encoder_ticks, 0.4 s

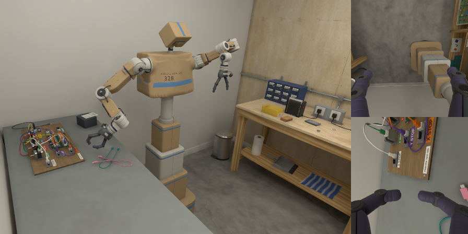R joints -15 55 -22 94 50 -100 -110, 169 -675 105, -25 -75 -61, -8 64 -76, 25, tips 0 -21 130, 0 21 130. L joints 130 40 -104 124 -83 32 -99, 313 262 379, 0 0 -100, 0 -100 0, 126, tips 0 75 146, 0 -74 147. Torso joints 717. Base. Camera 1398 -1025 814, -72 58 -38, 61 79 6
1872,2675,1795,3119,2612,916,794,25,0,-21,130,0,21,130,3527,2506,860,3455,1098,2408,927,126,0,75,146,0,-74,147,717,0,0,2048

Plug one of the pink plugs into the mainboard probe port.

1922,2573,1918,3068,2714,936,908,25,0,-21,130,0,21,130,3527,2506,860,3455,1098,2408,927,126,0,75,146,0,-74,147,717,0,0,2048
